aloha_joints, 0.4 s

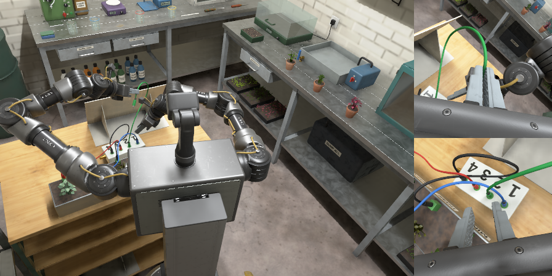R joints 86 4 -79 88 -63 -10 104, 542 135 193, 17 58 -80, 92 -39 -8, 28. L joints 116 51 -93 121 -42 2 -46, 550 134 407, 49 -69 -53, -69 -68 26, 4. Torso joints 798. Base. Camera -623 134 1257, 69 -20 -69, -21 -97 7
[2.028, 0.894, -1.615, 2.103, -0.726, 0.040, -0.806, 0.04, 1.493, 0.074, -1.376, 1.542, -1.108, -0.180, 1.812, 0.25, 0.798, 0.000, 0.000, 0.000]

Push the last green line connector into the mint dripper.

[2.011, 0.910, -1.616, 2.111, -0.706, 0.031, -0.864, 0.00, 1.526, 0.220, -1.164, 1.620, -1.171, 0.103, 1.922, 0.25, 0.798, 0.000, 0.000, 0.000]
